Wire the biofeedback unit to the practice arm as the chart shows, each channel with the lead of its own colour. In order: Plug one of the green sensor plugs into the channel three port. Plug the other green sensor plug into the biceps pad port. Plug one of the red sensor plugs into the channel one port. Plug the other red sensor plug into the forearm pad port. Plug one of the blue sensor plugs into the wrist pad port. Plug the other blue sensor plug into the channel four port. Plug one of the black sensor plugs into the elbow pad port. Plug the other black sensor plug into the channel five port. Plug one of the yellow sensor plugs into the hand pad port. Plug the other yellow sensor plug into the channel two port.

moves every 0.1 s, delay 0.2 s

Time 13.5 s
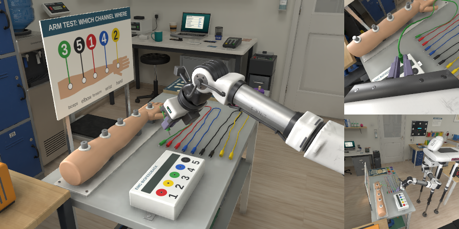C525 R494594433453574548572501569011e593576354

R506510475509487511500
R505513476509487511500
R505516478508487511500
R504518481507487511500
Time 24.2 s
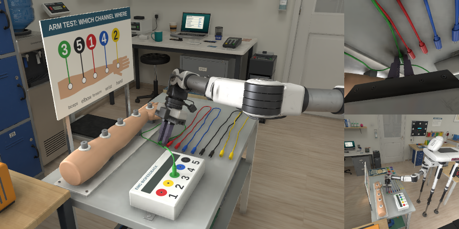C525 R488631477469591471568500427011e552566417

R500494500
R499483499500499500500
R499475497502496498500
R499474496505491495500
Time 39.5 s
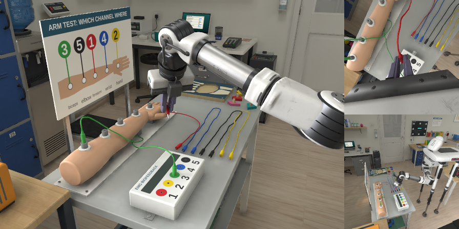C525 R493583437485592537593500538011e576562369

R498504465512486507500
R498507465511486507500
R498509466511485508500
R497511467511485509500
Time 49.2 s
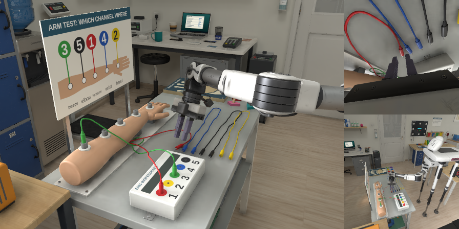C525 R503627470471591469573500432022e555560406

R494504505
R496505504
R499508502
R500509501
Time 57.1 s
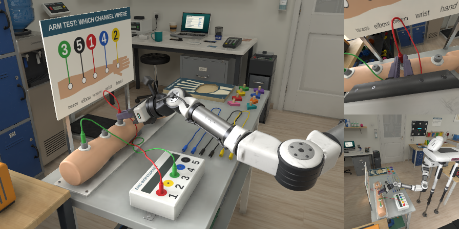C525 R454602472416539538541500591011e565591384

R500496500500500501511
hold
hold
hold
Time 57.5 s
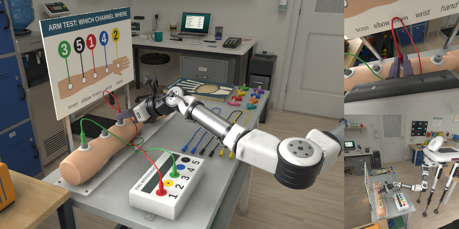C525 R453602472416539538541500591015e565591384

hold
R500502500
R506498497
R516492493500501499500
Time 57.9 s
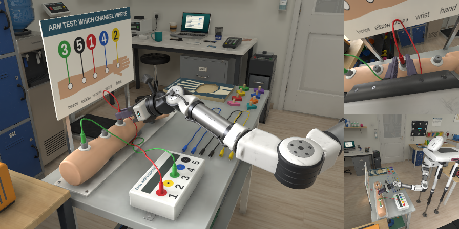C525 R453601472416539538541500591022e565591384

R521489491498504496500
R519489493496508493500
R515491496494512490500
R514491497493513488500
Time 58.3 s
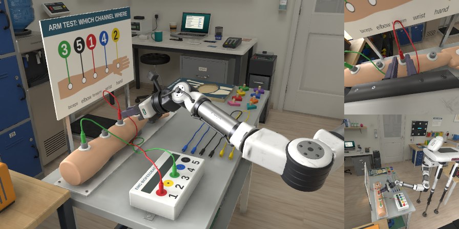C525 R461597469420544541546500589022e568586378

R514490497492514488500
R515489498492514488500
R515490499492514489500e497477505
R516491500491514489500e496480508
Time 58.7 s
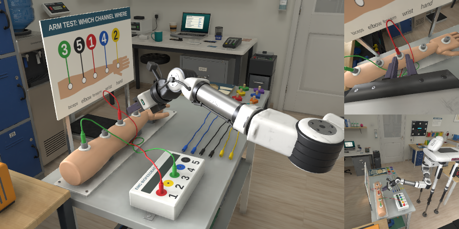C525 R466594467438561549562501578022e568573377

R517493501490514490500
R518495502490514490500
R517497501490514491500
R518498501489514492500
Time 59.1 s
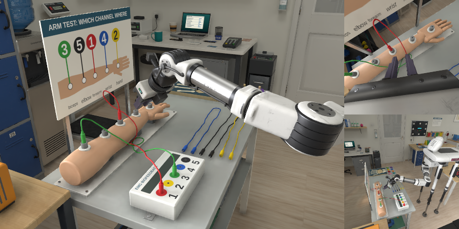C525 R473591468457576550576500565022e566566381

R518500501488514492500
R518500502488513493500
R517501502488513493500
R517502502487514494500
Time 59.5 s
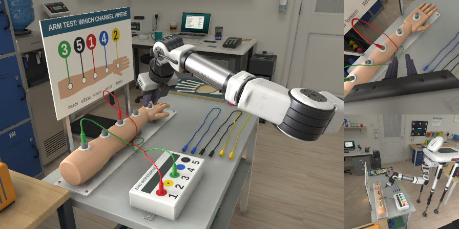C525 R481590468476587543587500549022e563561387

R517502503487514494500
R517503502487513495500
R517504502487513496500
R517505502486514497500
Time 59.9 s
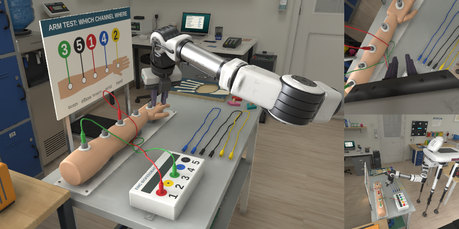C525 R488591469490595530595500531022e561556394

R516506501486514497500
R516508501486513497500
R515508501486513498500
R514509501486514499500
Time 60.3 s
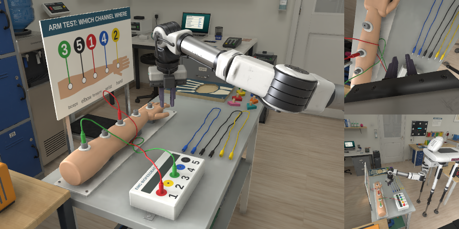C525 R494593470499599511599500512022e559552401

R514510501486514500500
R514510501486513501500
R513511501486513502500
R513511501487514502500
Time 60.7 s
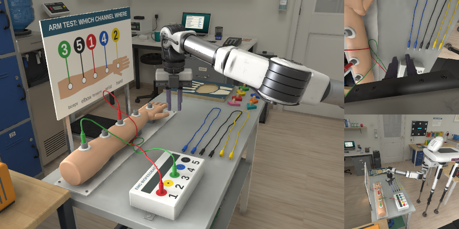C525 R500597470499600491600500493022e558550406

R512512500487513502500
R511512500487513503500
R511512501487513504500
R509511500489512504500
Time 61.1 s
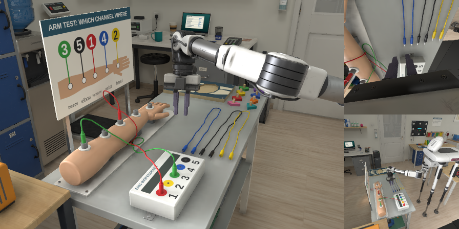C525 R505602470492596473596500474022e558548409

R508510500491509503500
R508510500494506502500
R507509501497503501500
hold
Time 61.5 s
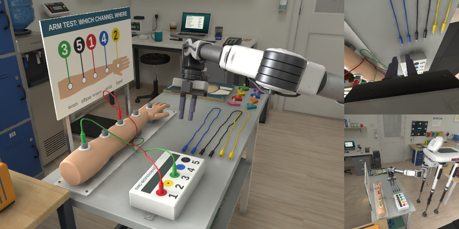C525 R509607470484591462592500461022e558547411

R501501500
hold
hold
R499510498
R498521496500499500500
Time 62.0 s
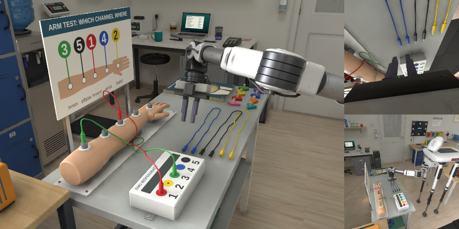C525 R510608470483591462592500460022e558547411

R497530495
R497532495500498500500
R498531495
R498528495
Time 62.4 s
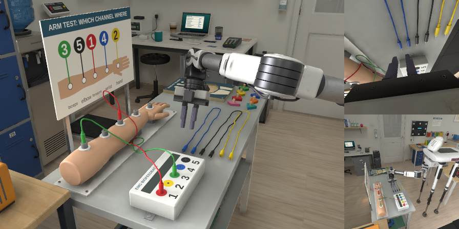C525 R509617469484591461592500461022e556552410

R499524496
R499520497
R499515498
R499510499
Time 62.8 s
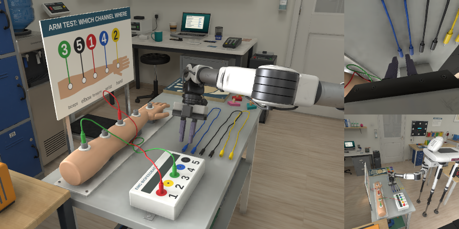C525 R508628467484591461593500462022e555557409

R500505500
R500502500
hold
hold
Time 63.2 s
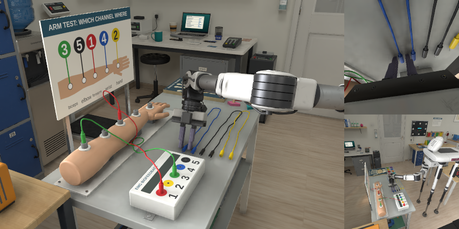C525 R508631467484591461593500462022e555558409

R500500500500500500479
hold
hold
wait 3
R500498500
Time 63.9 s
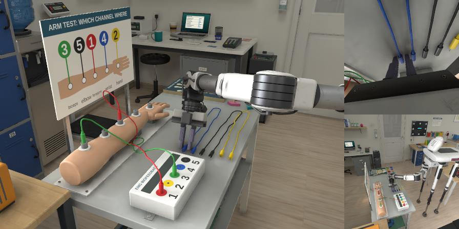C525 R508632466484591461593500462011e555558409

R499488501500499500500
R498478501501498500500
R498474501505495498500
R498477501509491496500
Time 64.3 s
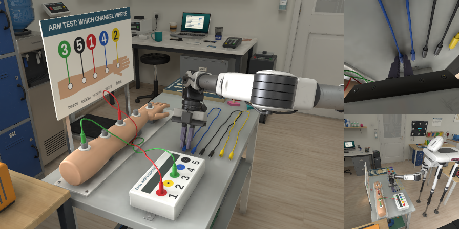C525 R507628467484591461593500463010e555556409

R497477501512488496500
R497477502513486496500
R497475502514486497500
R496476502514486498500
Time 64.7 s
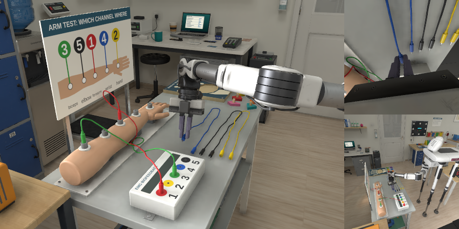C525 R507619467493596472597500475010e557554405

R495476503514486499500
R495476504514486499500
R494476504514487499500
R493477504514487500500
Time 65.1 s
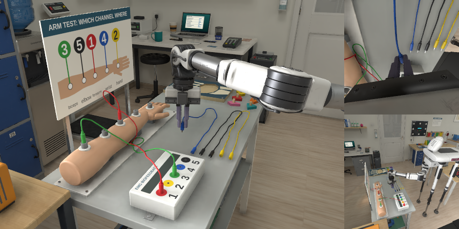C525 R505608468499600491600500496010e559554399

R492477505514486501500
R491477506514486502500
R490478507514486503500
R488480508514486503500
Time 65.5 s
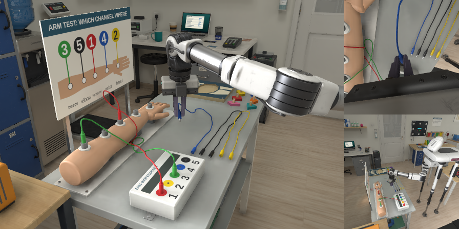C525 R502599470498599512599500515010e561554394

R487481509513487504500
R485483509513487504500
R483485511513486505500
R481488511513486506500
